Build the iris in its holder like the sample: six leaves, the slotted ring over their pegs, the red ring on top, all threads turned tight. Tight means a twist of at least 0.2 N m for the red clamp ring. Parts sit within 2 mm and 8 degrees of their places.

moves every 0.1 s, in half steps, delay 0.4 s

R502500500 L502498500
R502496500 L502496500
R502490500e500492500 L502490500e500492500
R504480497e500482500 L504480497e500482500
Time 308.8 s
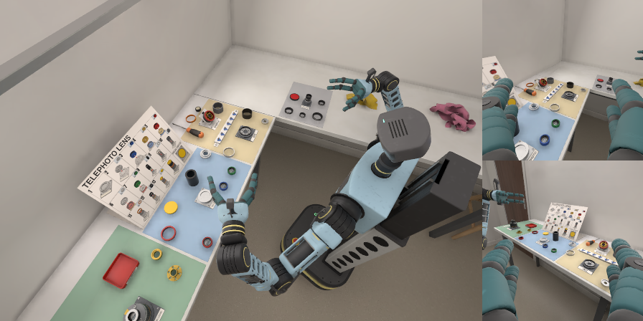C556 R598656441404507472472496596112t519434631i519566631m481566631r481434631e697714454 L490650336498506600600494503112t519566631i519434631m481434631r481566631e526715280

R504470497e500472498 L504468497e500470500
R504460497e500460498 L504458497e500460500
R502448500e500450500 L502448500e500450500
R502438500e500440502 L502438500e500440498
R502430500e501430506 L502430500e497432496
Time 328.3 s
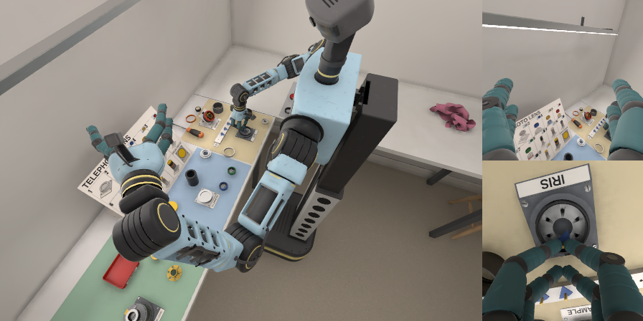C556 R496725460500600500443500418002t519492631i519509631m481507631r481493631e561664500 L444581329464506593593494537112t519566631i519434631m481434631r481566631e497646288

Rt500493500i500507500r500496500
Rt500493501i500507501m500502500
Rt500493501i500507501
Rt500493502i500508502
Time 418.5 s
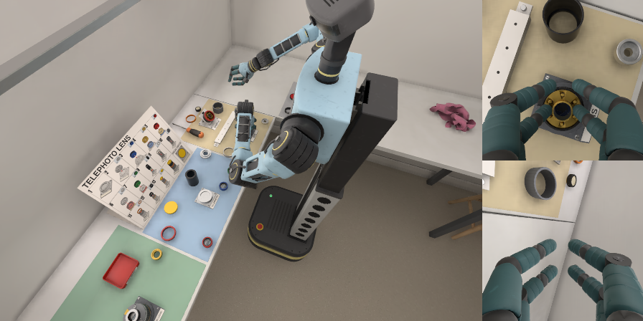C556 R487692515428567520432427501013t519485631i519514631m481514631r481486631e595623517 L504720459504590543600500491023t519521631i519482630m481478631r481522631e500677358

L502482498
L502470498
L502464498
L500470498
L500480498
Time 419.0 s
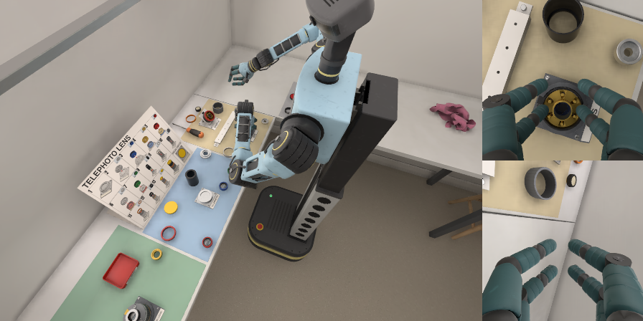C556 R487692515428567520432427501013t519485631i519514631m481514631r481486631e595623517 L504720459504590543600500491034t519525631i519475631m481474631r481525631e500677358

hold
hold
hold
hold
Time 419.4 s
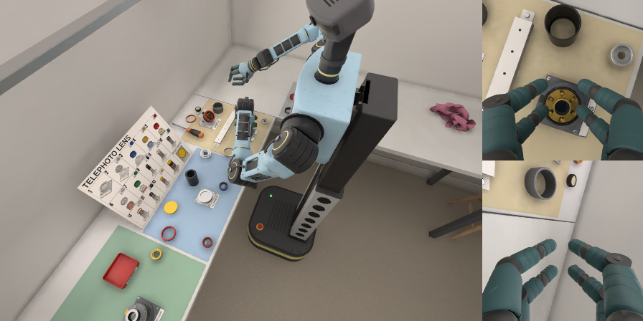C556 R487692515428567520432427501013t519485631i519514631m481514631r481486631e595623517 L504715459504590543600500491034t519525631i519475631m481474631r481525631e499677359

L493494484500496500500t500512500i500487500m500488500r500512500
L484488468498492498500t500514500i500486500m500487500r500514500
L467478440495482493500
L452470415492474488500i500494500m500494500r500506500
L440466394488468487500e478500426
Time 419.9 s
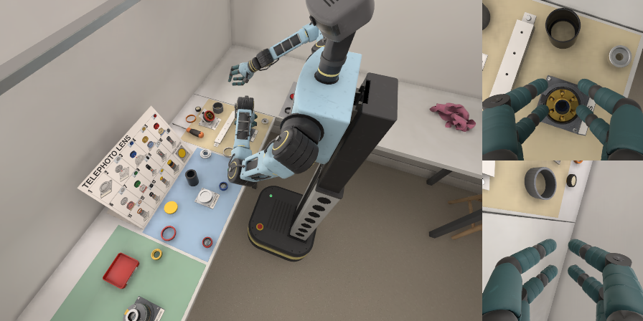C556 R487692515428567520432427501013t519485631i519514631m481514631r481486631e595623517 L504714459504590543600500491034t519525631i519475631m481474631r481525631e499677359

L432466382486464487500e478496418
L430470375486462487500e481492414
L428474373487460485500
L428478373486460487500
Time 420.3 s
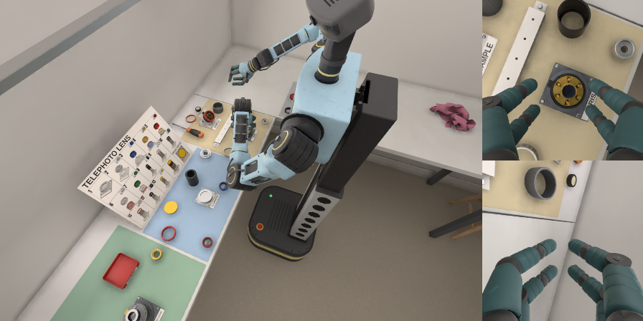C556 R487692515428567520432427501013t519485631i519514631m481514631r481486631e595623517 L500711451503591541600497499060t519539631i519462631m481462631r481538631e497677353

L428480373486460487500
L428484373486460489500
L428486373486460489500
L428490371486460489500
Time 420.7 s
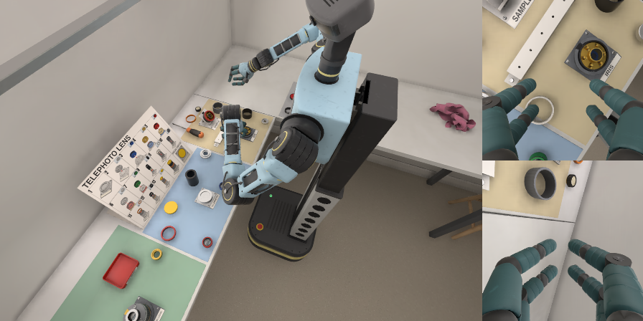C556 R487692515428567520432427501013t519485631i519514631m481514631r481486631e595623516 L488707432503593536597490520061t519539631i519461631m481461631r481539631e494677339

L427492371486460489500
L427494371486460491500e502464421
L427498371486458491500
L426500373485458493500
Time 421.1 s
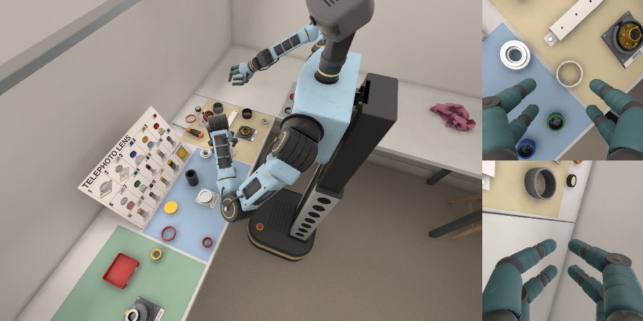C556 R487692515428567520432427501013t519485631i519514631m481514631r481486631e595623516 L476704411502595530589485542062t519539631i519461631m481461631r481539631e494674324

L428502373487458493500
L428504373487458495500
L428508373487458495500
L428512373487458495500
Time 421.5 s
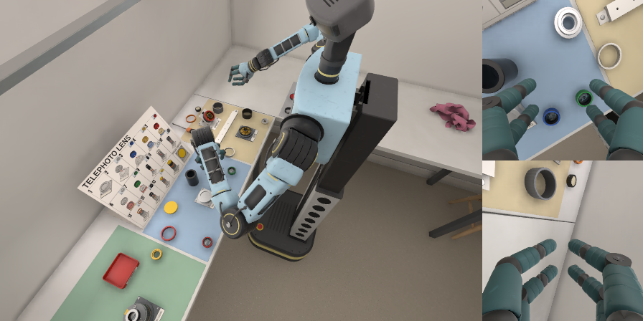C556 R487692515428567520432427501013t519485631i519514631m481514631r481486631e595623516 L463703388502597522574484565062t519539631i519461631m481461631r481539631e496667308

L430514373487460495500
L430518375486460497500
L430520375486460497500
L430524375486458499500
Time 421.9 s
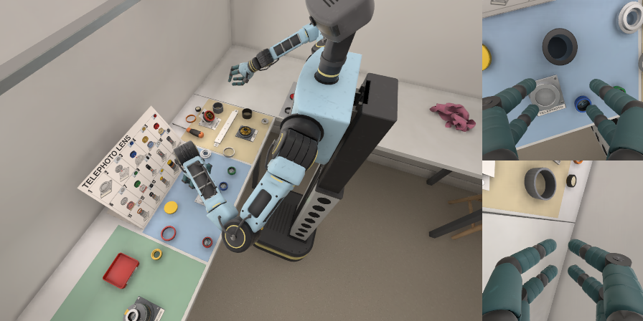C556 R487692515428567520432427501013t519485631i519514631m481514631r481486631e595623516 L450705367501599516556486581062t519539631i519461631m481461631r481539631e498662299

L431526378488458500500
L433532380487460502500
L437538387487462502500
L448544408489470502500
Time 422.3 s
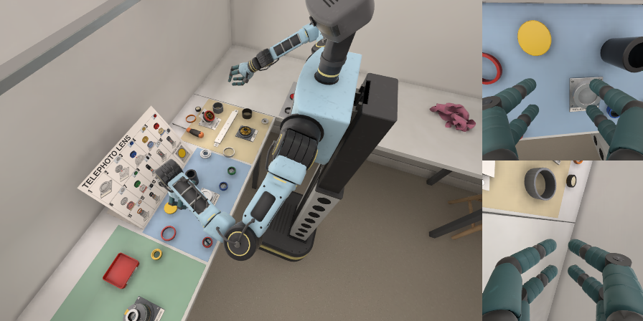C556 R487692515428567520432427501013t519485631i519514631m481514631r481486631e595623516 L440707349501599510539490592062t519539631i519461631m481461631r481539631e498658295

L463548431491478502500
L478542459
L490532480496494501500
L497520493
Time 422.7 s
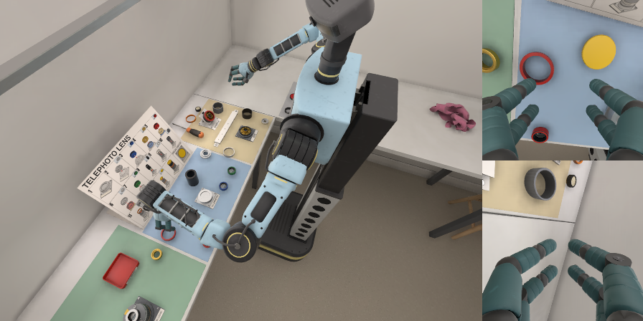C556 R487692515428567520432427501013t519485631i519514631m481514631r481486631e595623516 L427713327501600503514497599062t519539631i519461631m481461631r481539631e497656295

hold
hold
hold
hold
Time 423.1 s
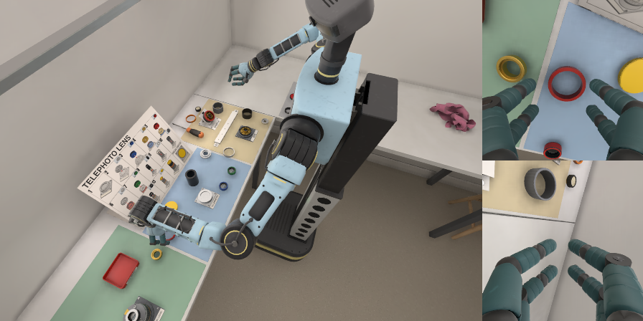C556 R486692515428567520432427501013t519485631i519514631m481514631r481486631e595623516 L423719320500600500507500600062t519539631i519461631m481461631r481539631e496658297

hold
L504498501
L504498503
hold
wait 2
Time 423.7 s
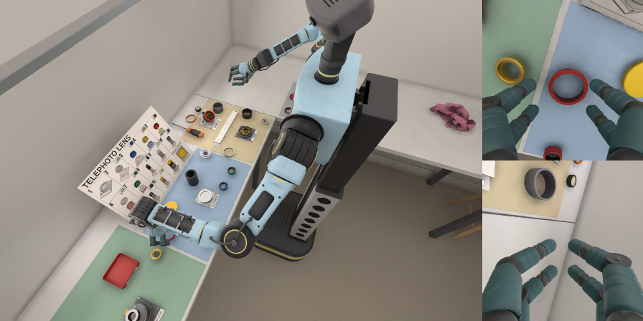C556 R487692515428567520432427501013t519485631i519514631m481514631r481486631e595623516 L423721320500600500507500600062t519539631i519461631m481461631r481539631e496658297

L504506503
L503516507
L504528509
L502532511502500502500
L503530507
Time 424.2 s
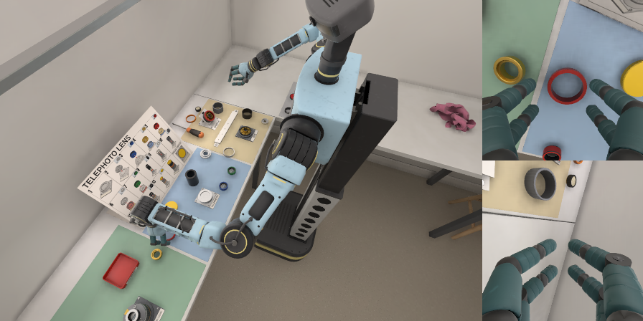C556 R487692515428567520432427501013t519485631i519514631m481514631r481486631e595623516 L423721321500600500507500600062t519539631i519461631m481461631r481539631e496658297

L503524505
L504514501500500500500
L502506500
hold
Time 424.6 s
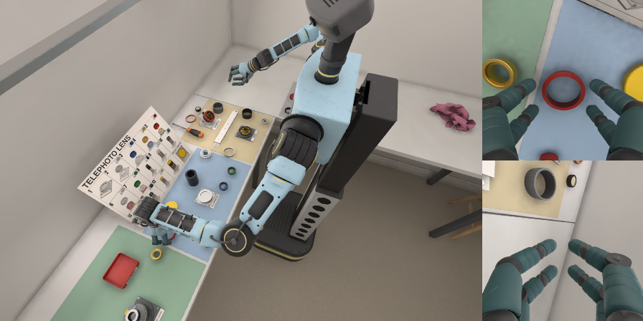C556 R487692515428567520432427501013t519485631i519514631m481514631r481486631e595623516 L423725322500600500506500600062t519539631i519461631m481461631r481539631e496660299

hold
hold
Lt500494500i500506500m500506500r500494500
L502500498t500488500i500512500m500512500r500488500
